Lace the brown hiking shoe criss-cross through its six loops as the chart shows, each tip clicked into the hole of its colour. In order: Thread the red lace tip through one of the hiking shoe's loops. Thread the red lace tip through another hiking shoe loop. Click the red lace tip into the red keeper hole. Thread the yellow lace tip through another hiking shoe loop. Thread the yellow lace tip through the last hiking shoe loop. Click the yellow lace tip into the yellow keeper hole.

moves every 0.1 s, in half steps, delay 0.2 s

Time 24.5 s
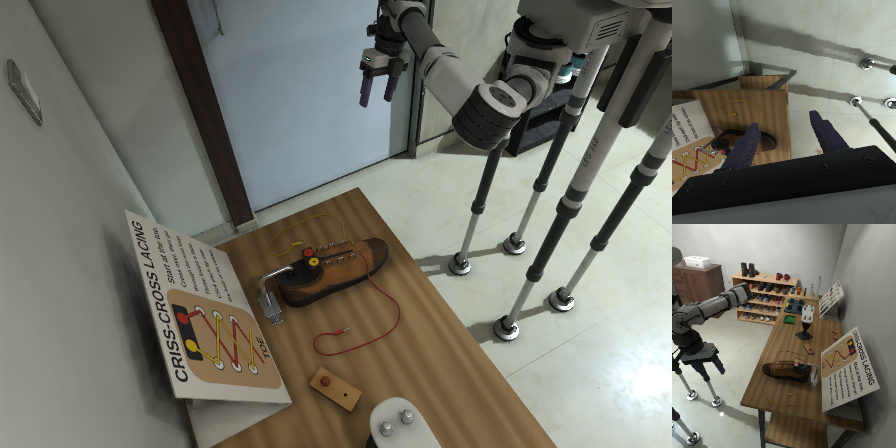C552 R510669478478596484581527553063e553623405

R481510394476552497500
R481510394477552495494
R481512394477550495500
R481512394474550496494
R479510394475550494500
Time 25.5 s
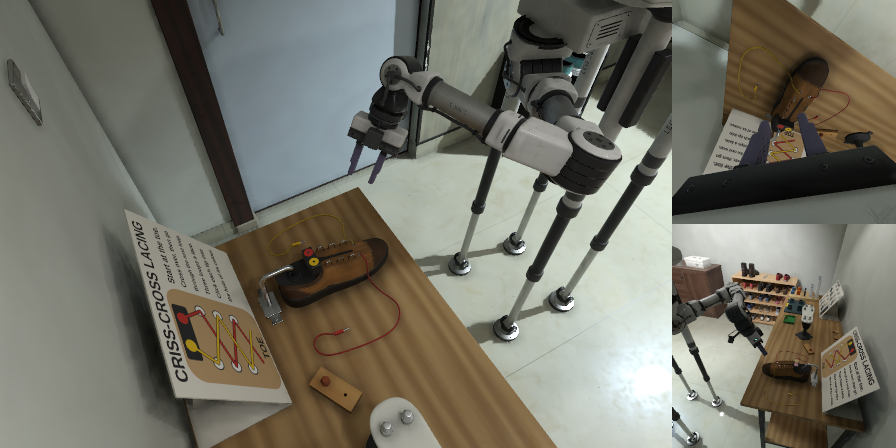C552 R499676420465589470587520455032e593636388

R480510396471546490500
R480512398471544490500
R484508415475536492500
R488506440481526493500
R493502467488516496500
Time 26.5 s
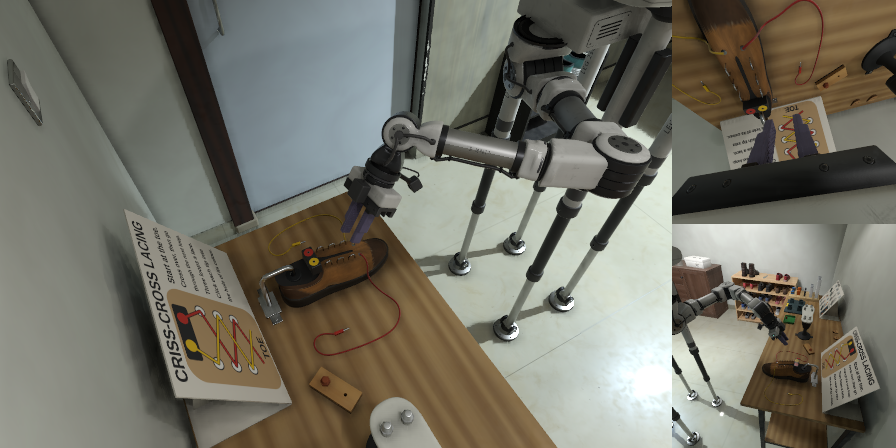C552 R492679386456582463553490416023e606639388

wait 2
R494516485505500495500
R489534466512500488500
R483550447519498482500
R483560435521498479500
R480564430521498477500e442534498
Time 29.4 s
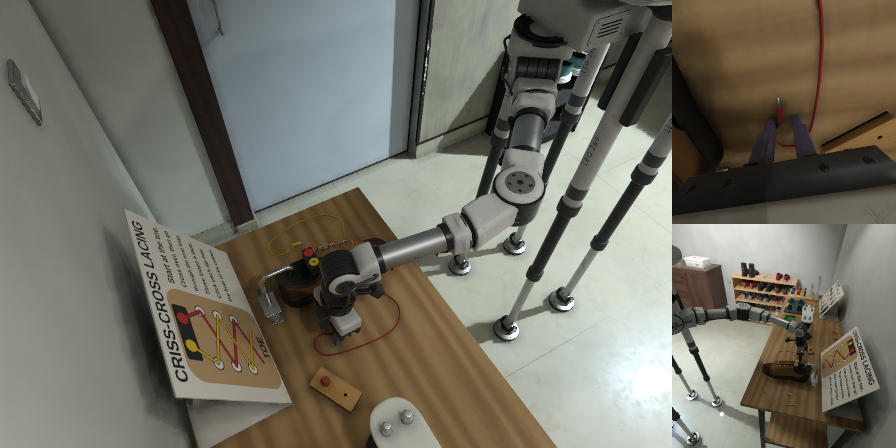C552 R482729356489599493552500415023e572661392

R500502500
hold
hold
hold
hold
hold
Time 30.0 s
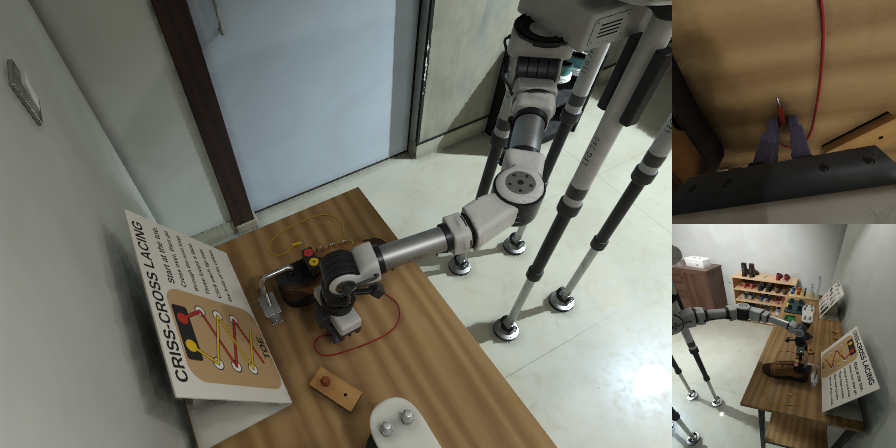C552 R482729356489599493552500415008e572661392

hold
R502478500
R506452501
R510430501
R514422504
R519416507
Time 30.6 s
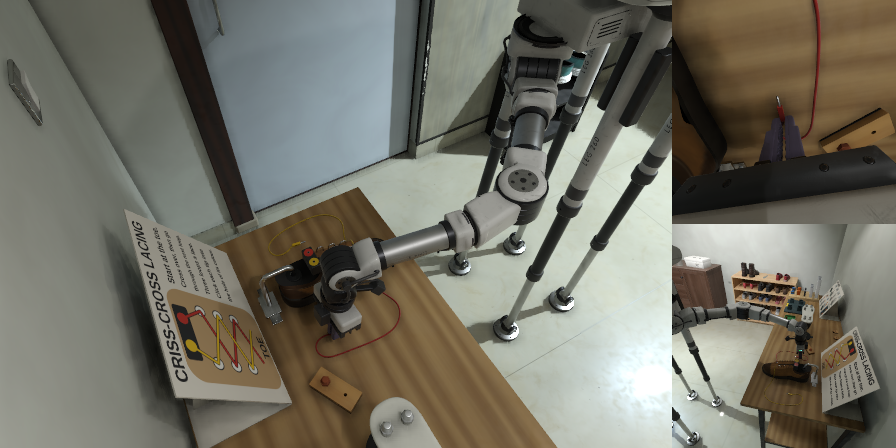C552 R482724356489599493552500415006e573658391

R523416511
R521434509
R515456508
R507478505
hold
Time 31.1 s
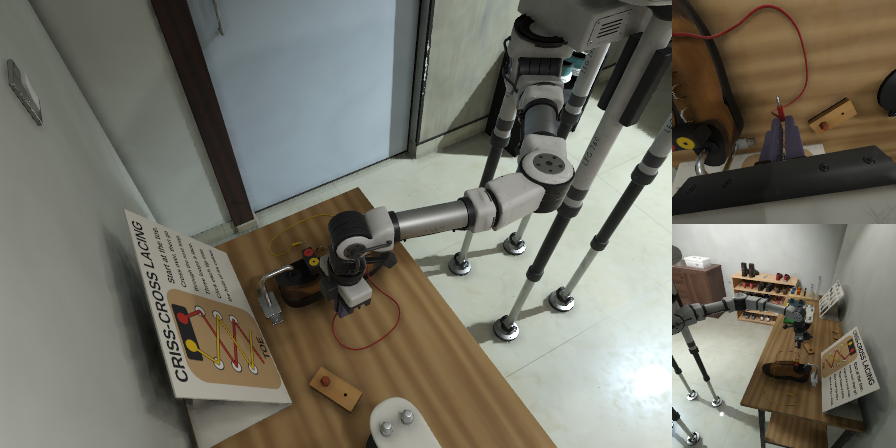C552 R487703358489599493552500415006e580648389

hold
hold
R510498514498476502500e517506496
R524494530495452505500e539498493
R531492539493440509500e549488493
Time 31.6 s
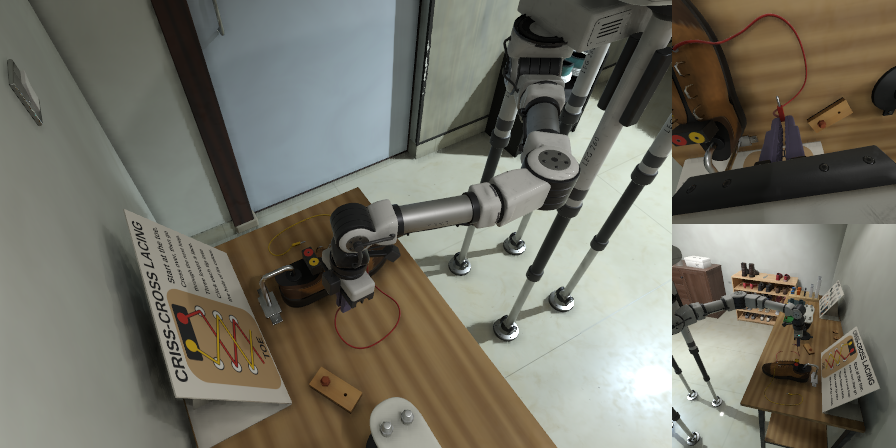C552 R488701358489599493552500415006e581646389

R531490541493436509500e549490495
R531490541492436511500e543492496
R533494541494436513500e541492498
R531494541494436515500
R531490541494436517500
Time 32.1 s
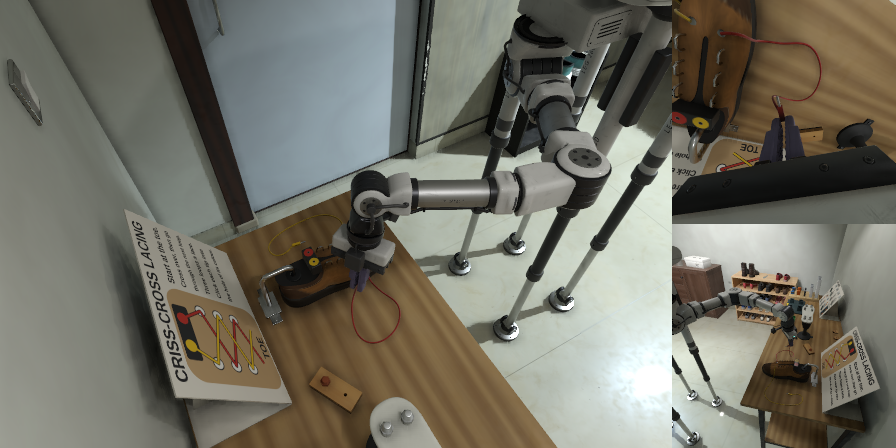C552 R496698369488597479591502458006e593644387

R531492541493438519500
R531492541495438522500
R531492541495438523500
R531490541495440523500e518506501
R529492540493442523500e512508500
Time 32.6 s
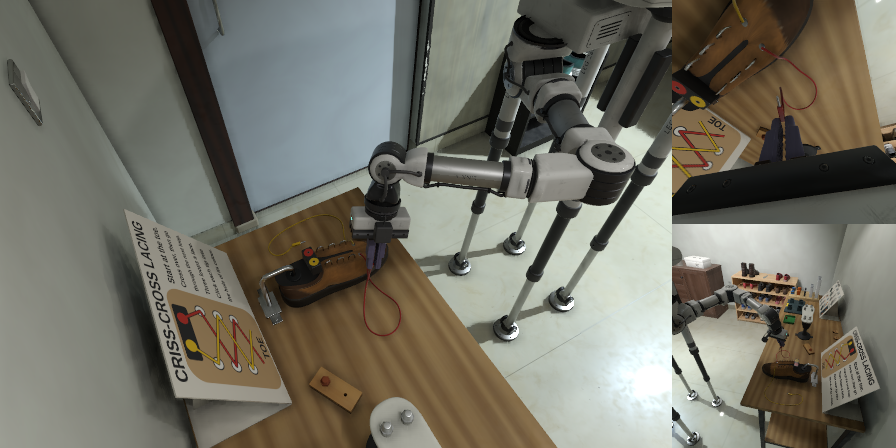C552 R505696380487593466597519514006e602642387

R525496540493444523500e500508500
R513502538491448519500e478508499
R497508536490454513500e452502499
R480520527490466501500e427474504
R465526521490478488500e408458509
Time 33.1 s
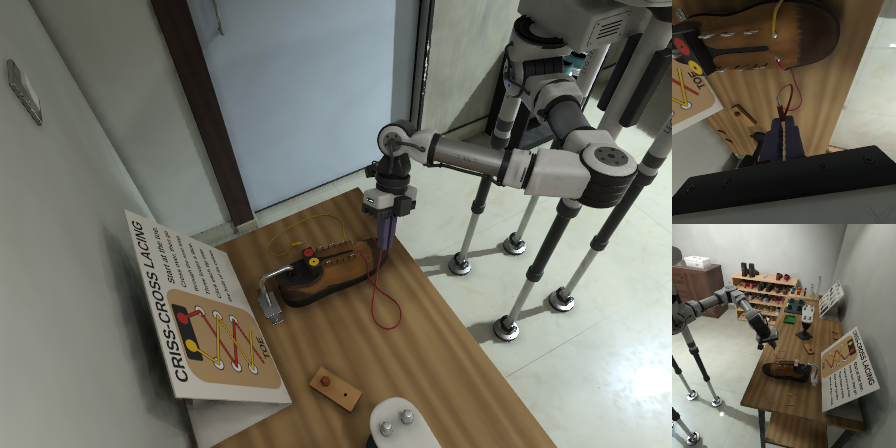C552 R511695390490588453573539557006e603644387

R458528514490486482500e398452518
R456528512493492481500e402466522
R460524509494496483500e416474524
R467518507496496485500e432474525
R481510503e461482517
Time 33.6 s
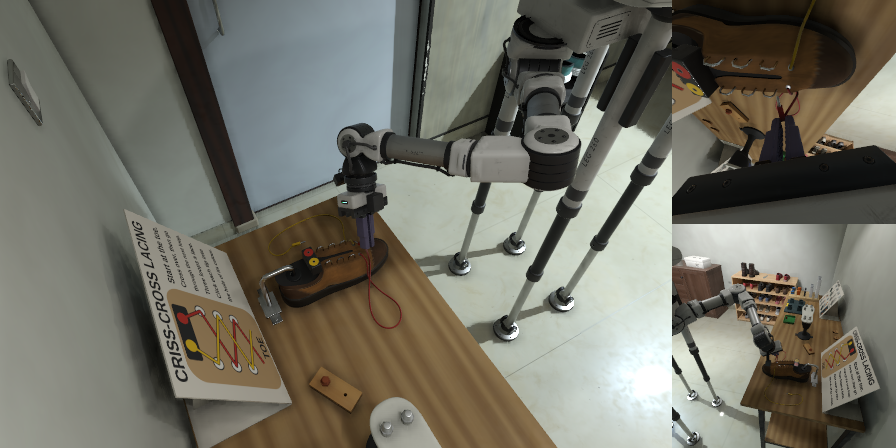C552 R502701395507583445567537564006e579636391

hold
hold
hold
hold
R491508507502498500500
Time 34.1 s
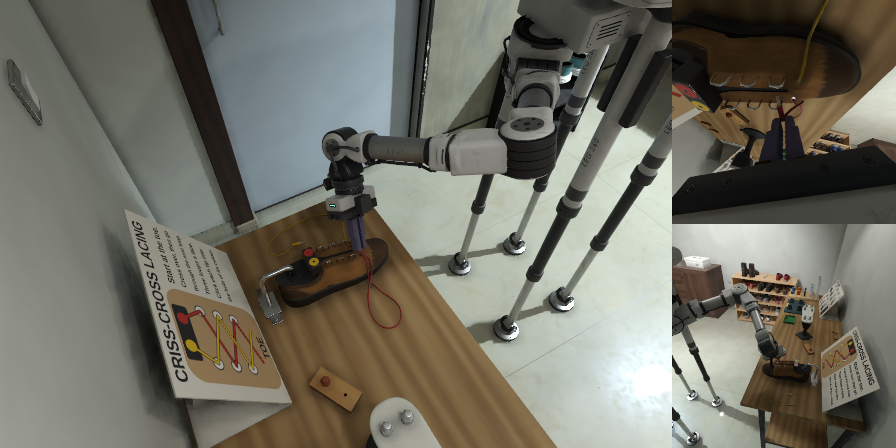C552 R497704396513582444568534565006e570632394

R484516512504498501500
R480518515506502503500
R480516513510508503500
R482512512511512506500
R484510510511516508500
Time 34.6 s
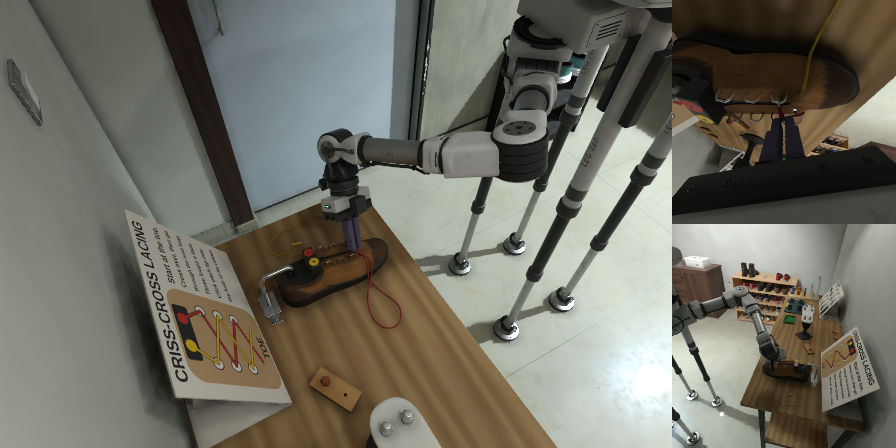C552 R495706398513583446568533566006e568634395

R487508506511522508500
R492506503513526510500
R493506503513528510500
R494504501511526510510
R494502501505516507508
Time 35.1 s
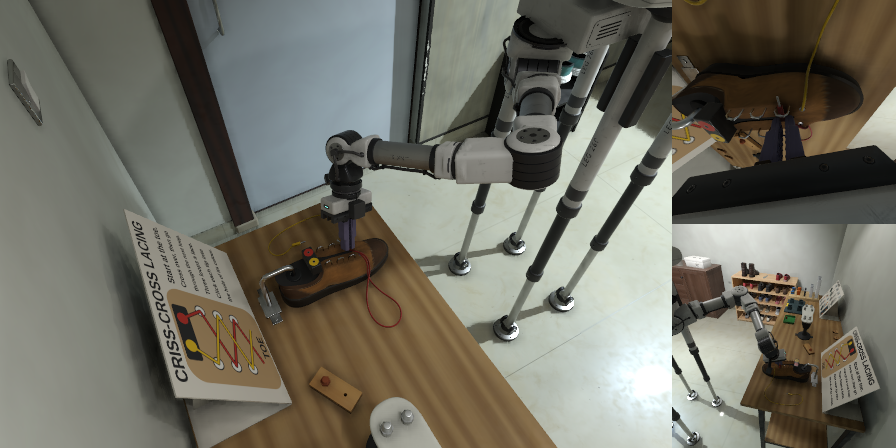C552 R491709400496589455577531555006e573636392

hold
hold
hold
hold
R502496500
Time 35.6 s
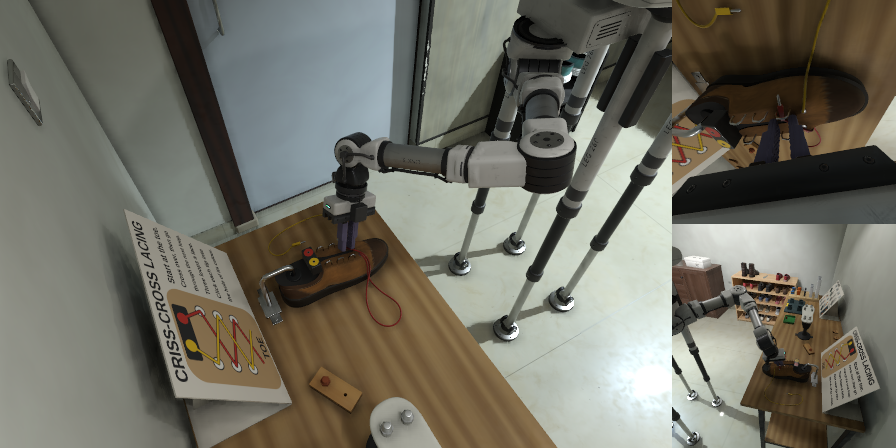C552 R490710401489591459581532549014e578637391

R503482510
R501468520502502500503
R494478527504508501500
R486498530506514501504
R484508528504514501500
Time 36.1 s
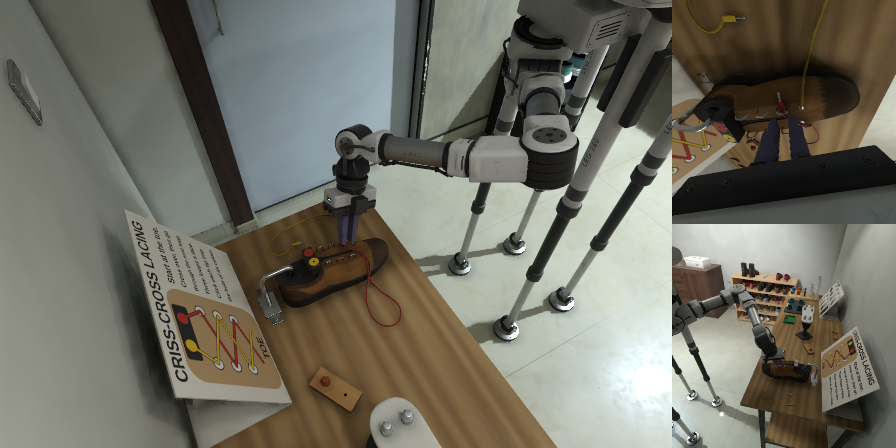C552 R490705403488591460582532548014e579635391

R487508520502510500500
R492504511502506500500
R497502504
hold
hold
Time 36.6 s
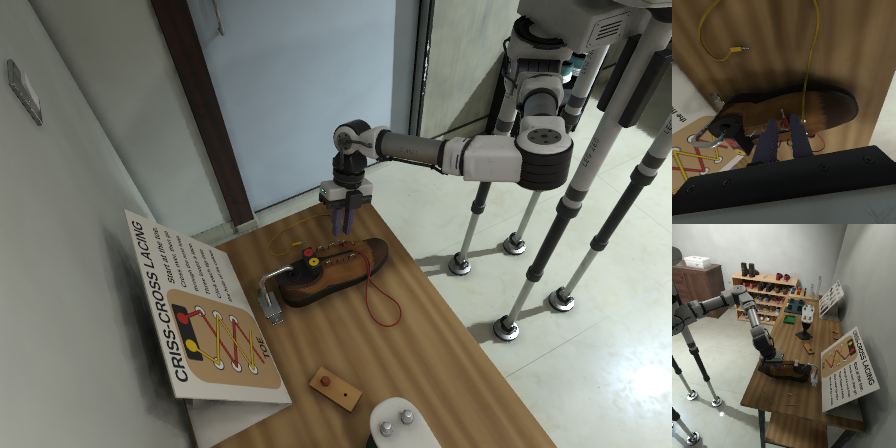C552 R487706409484592464586531541018e577636391

hold
R499512496
R495524493
R495528493
R495520493
R499512496
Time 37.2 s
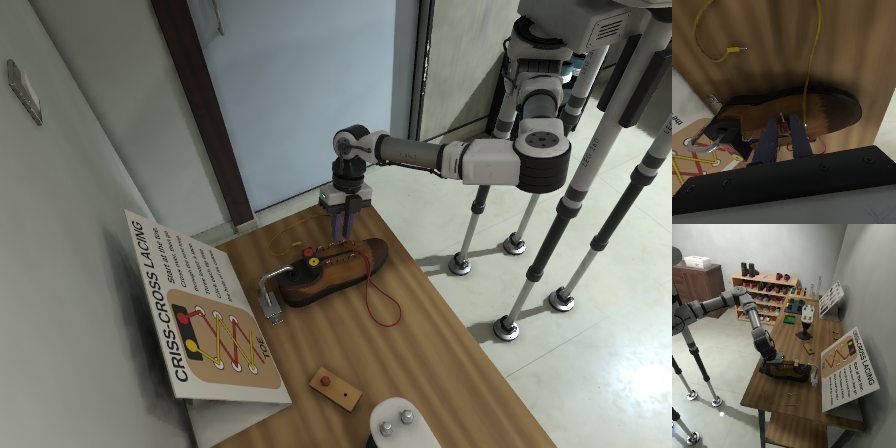C552 R486710408484592464586531541018e576638391

hold
hold
R500502500500500500482
hold
hold
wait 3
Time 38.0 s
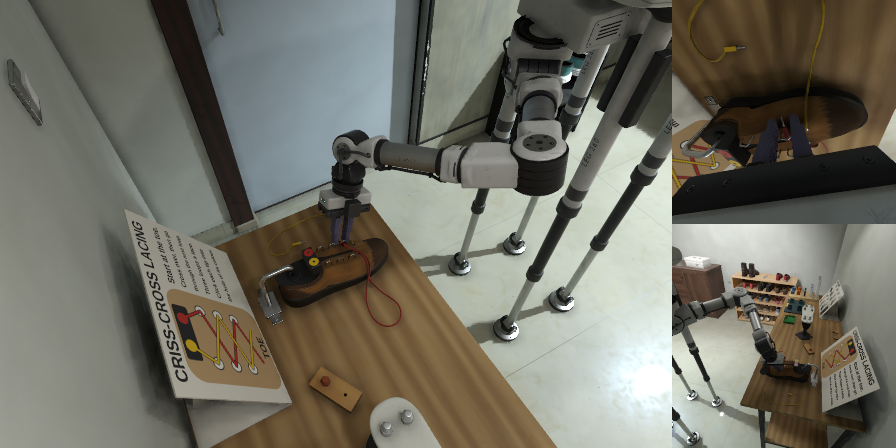C552 R486712407484592464586531541017e576639391

hold
hold
R490506517502500500500
R477510537508498501500
R463508561524496499500e465536507
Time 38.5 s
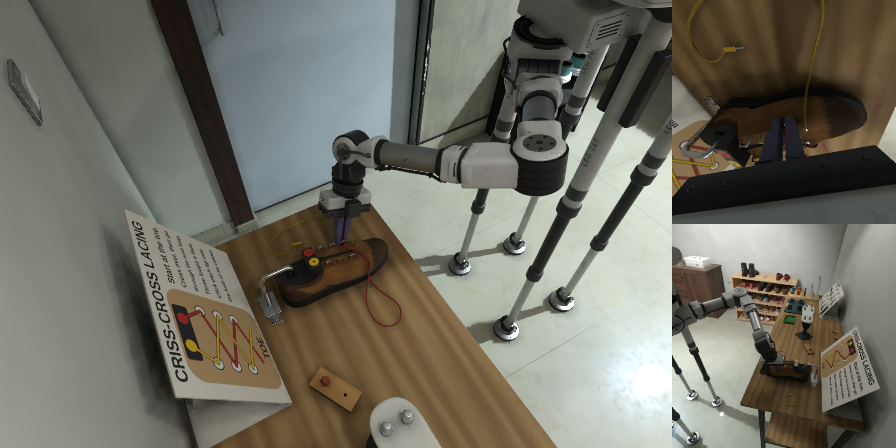C552 R486712407484592464586531541006e576639391

R453502572542492500500e469550506
R455520564555490500500e479562505
R459542547555490500500
R465556531548492501500
R473556520540494500500
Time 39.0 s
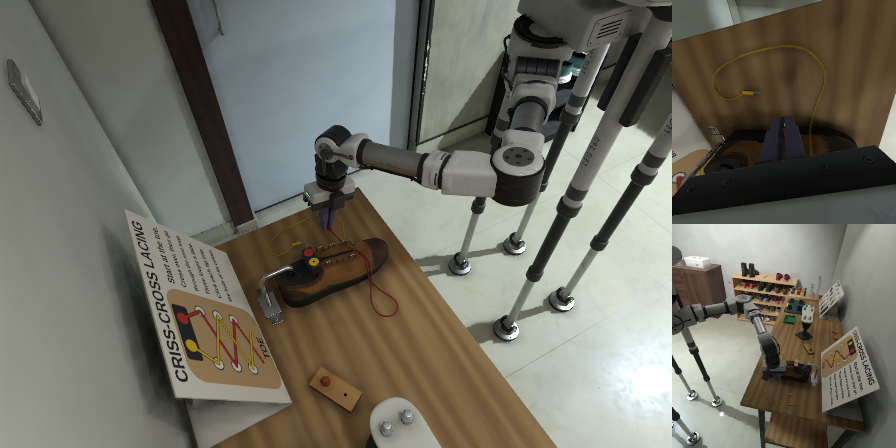C552 R478714421486598485584520551006e568649393

R486548510524496499500
R495534503508498501518
R500518500
R500506500
hold
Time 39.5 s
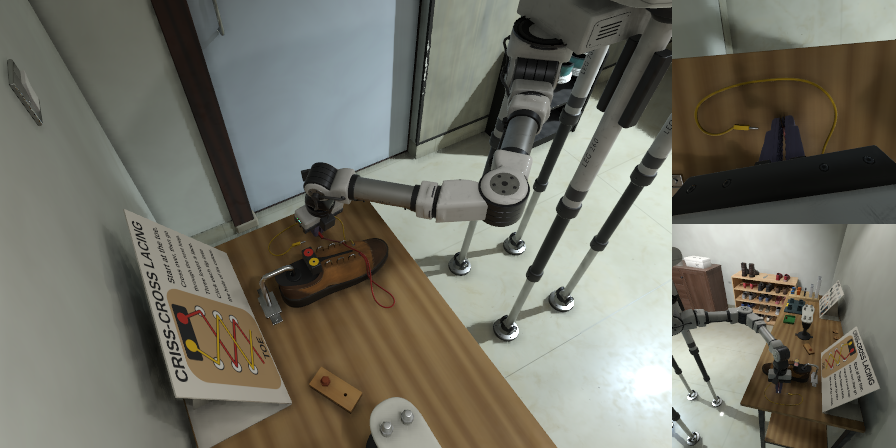C552 R471728427487597519581500559006e567664394

hold
hold
R502498498
R508494489495500495500
R515488480489500490500
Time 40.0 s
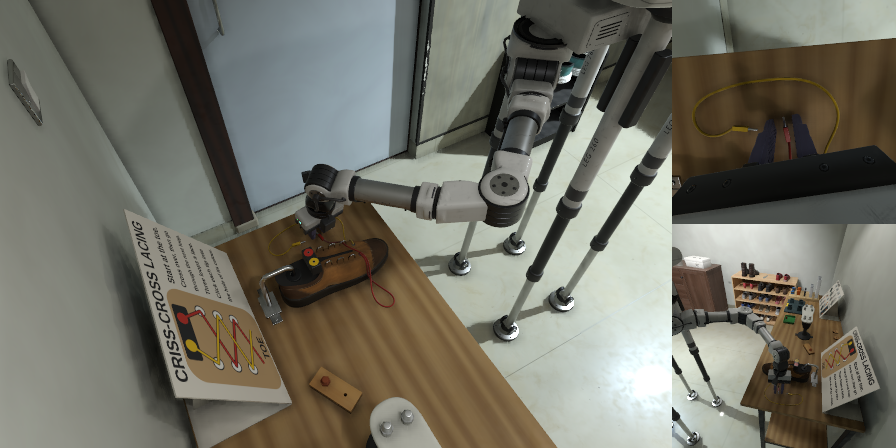C552 R471728427486597518580500559024e567664394

R520492475485500490500
R518498474485500490500
R510500483489500492500
hold
hold
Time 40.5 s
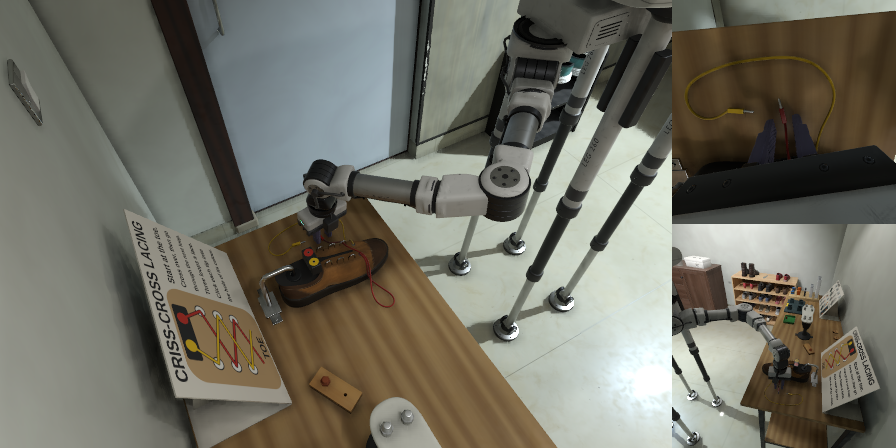C552 R475727422494599508581500559024e566659394

hold
hold
R502510500500502500500
R502520498500504500476
R502516498
hold
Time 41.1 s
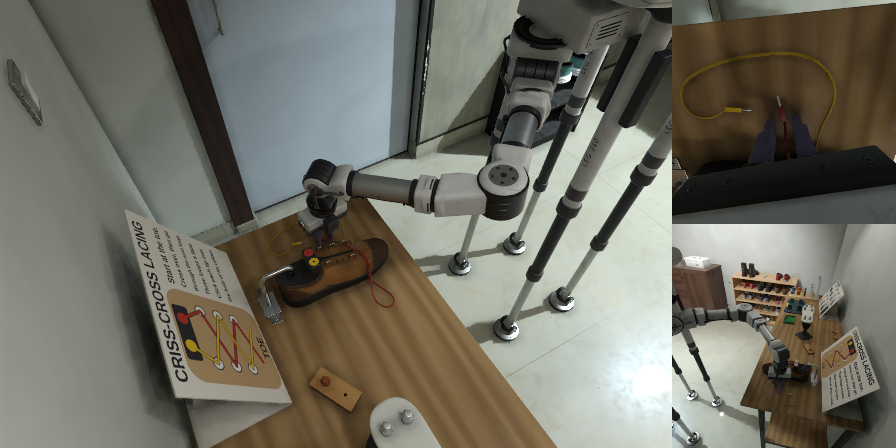C552 R475728421495600507581500558024e565659394

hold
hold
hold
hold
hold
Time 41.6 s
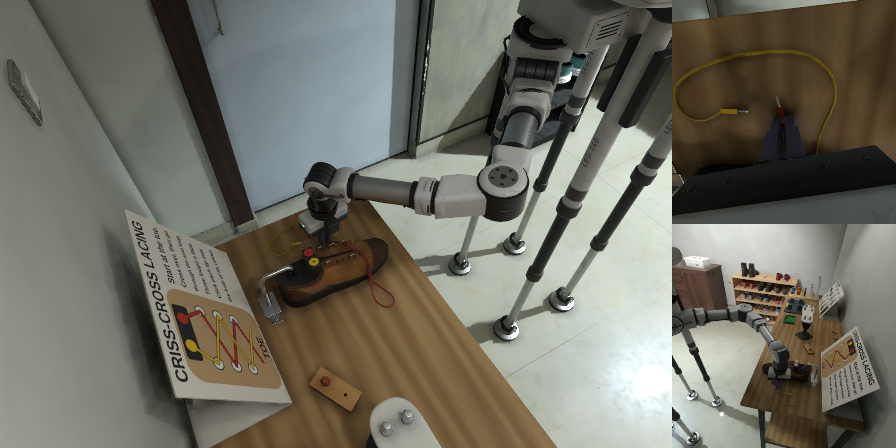C552 R475729421495600507582500558006e565660394

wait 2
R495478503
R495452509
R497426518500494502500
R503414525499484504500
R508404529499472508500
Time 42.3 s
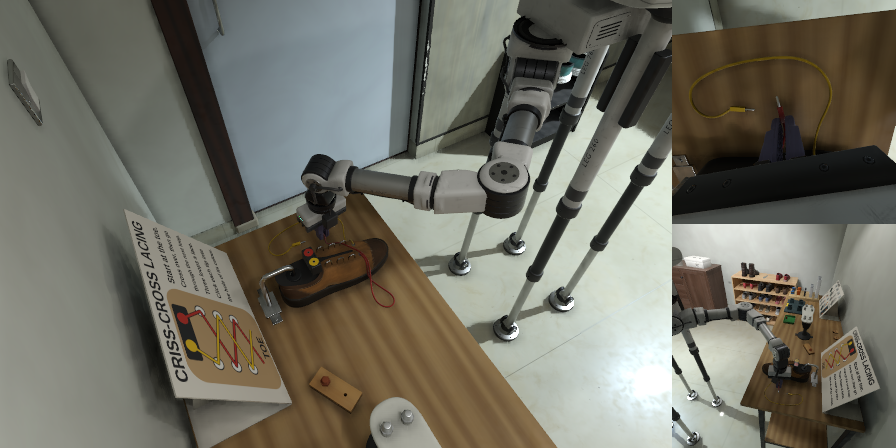C552 R475723422494600507581501558006e565657394

R513402536501462510500
R517402539502458512500e527458492
R517404539502456514500e523460495
R517404539504456515500
R517402539506458515500
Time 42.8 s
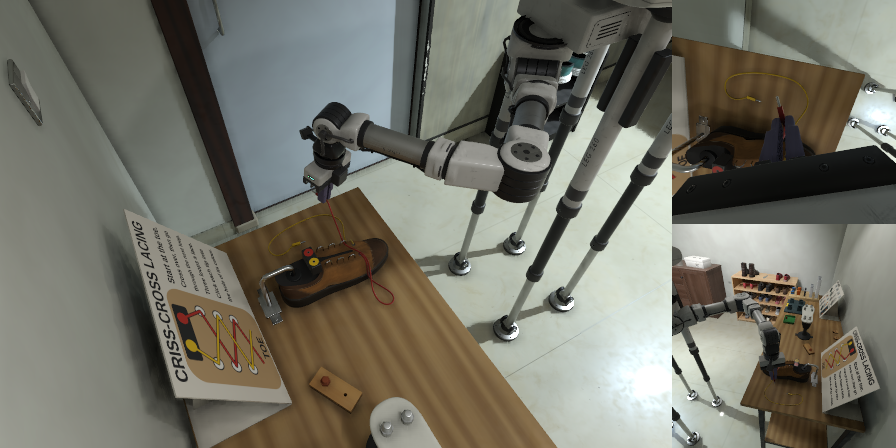C552 R478697431483599503559507580006e570644392

R517402539506458515500
R517402539508458515500
R517402539510458516500
R519402539510458516500
R519402539510458516500
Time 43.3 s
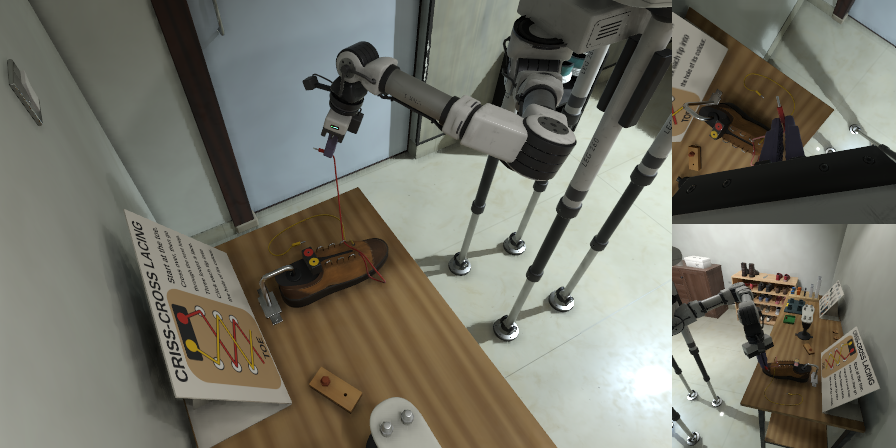C552 R482670442469595499522508597006e575631393

R517402539512458516500
R516402541514460518500e498466514
R517402539514460518500e488480510
R515406536516462518500e490474515
R513412534516466516500e480480515
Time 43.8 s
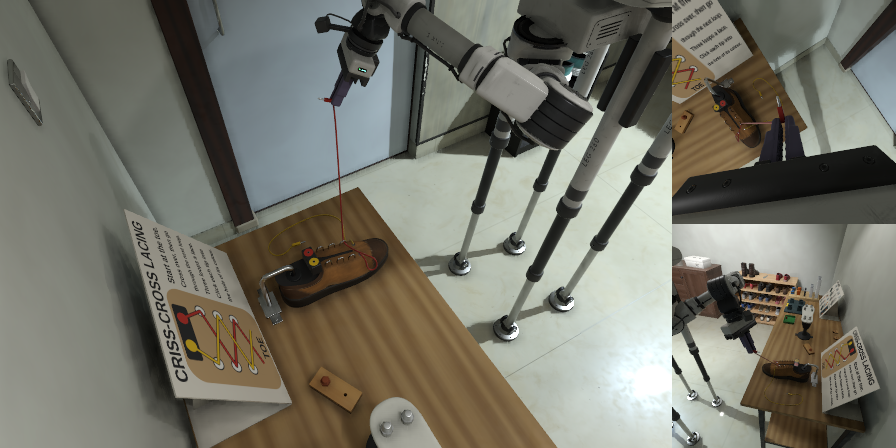C552 R487646451457590495486499599006e578617397

R512430528512472514500e480486513
R507454519509482509500
R503478508503492505500
hold
R500500500
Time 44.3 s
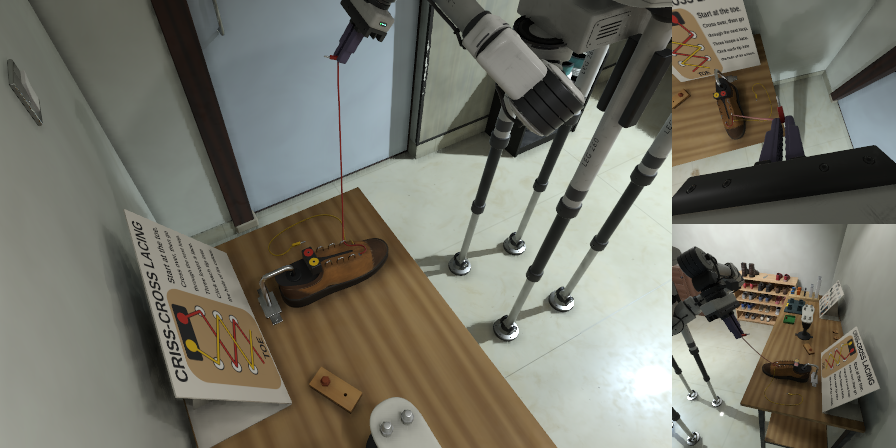C552 R491625460447584491460484590006e574612400

R500500500500500500500
R500500500
hold
hold
R500524486508490499500
R502550470516478500500
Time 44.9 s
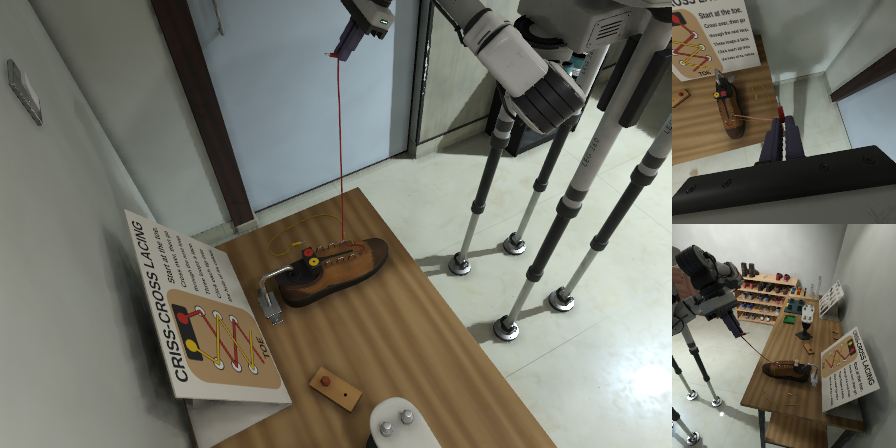C552 R491624460446584491460484590006e574611400

R502570456522468501500
R503580450524464499500
R503586448527462498500
R504588446527460498500e534564473
R504588446527460498500
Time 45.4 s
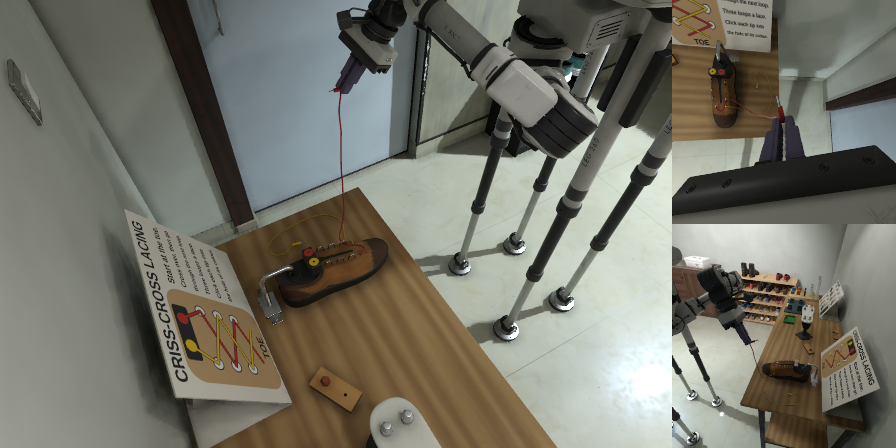C552 R491640450449586493439470573006e580620395

R504586446526460500500
R504586446524460499500
R504586446525460497500
R503586448525460497500
R504586446525460497500
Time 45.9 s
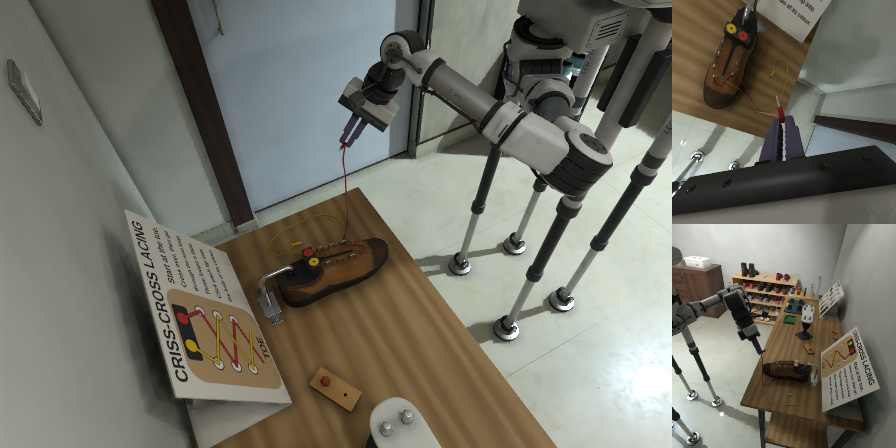C552 R492662437452588495419458540006e590637389

R504584446523460497500
R500582445523462495500
R495574447523472495500
R491562448523482495500
R487548450523492495500
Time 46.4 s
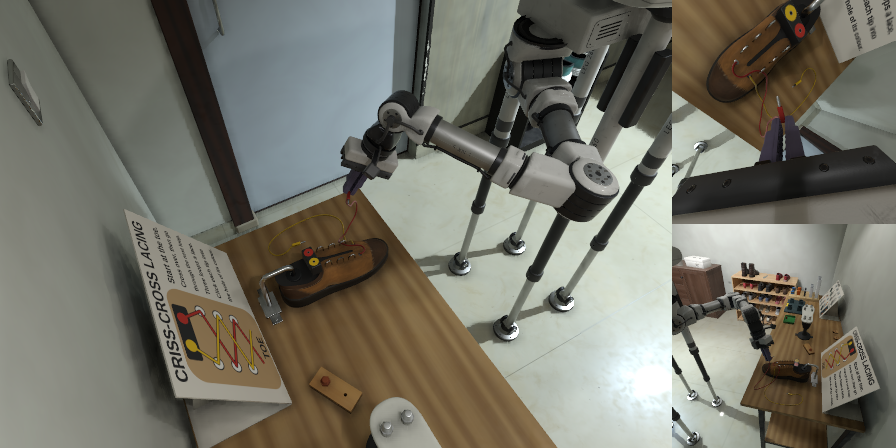C552 R492685422456590499410456498006e599653387

R482538453521498495500
R480532457521502495500
R482528459519504495500
R483524463517504496500
R486520470514502498500
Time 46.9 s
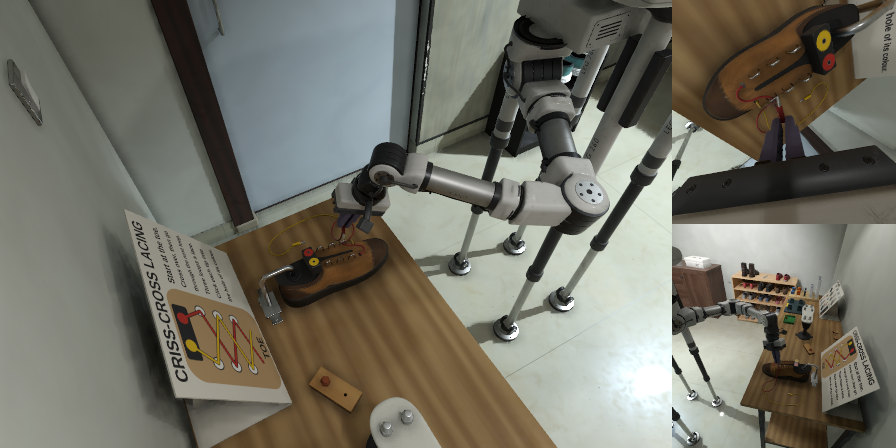C552 R488699408461591517408464483006e599664388

R492512483508502499500
hold
hold
hold
R500500498
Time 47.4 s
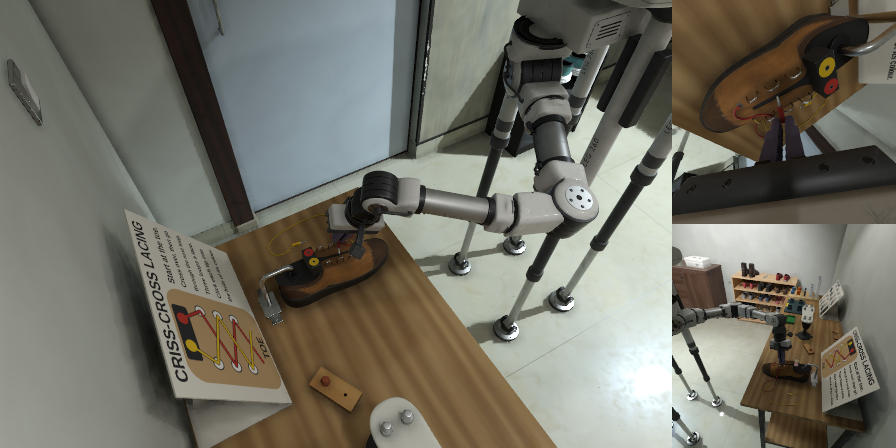C552 R485702403463589525407467482006e596667388

hold
R500500500
hold
R500502500
R501510492498500498500
R500516484497500495500
R499518480495498495500
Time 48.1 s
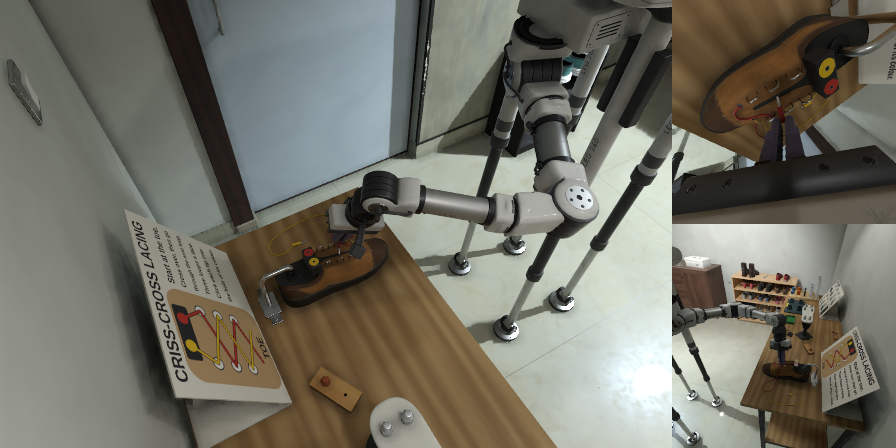C552 R485702403463589525407467482006e596667388

R499514480493494495500
R499512480491488495500
R499510482490482497500
R498508486490478497500
R497504490490474497500
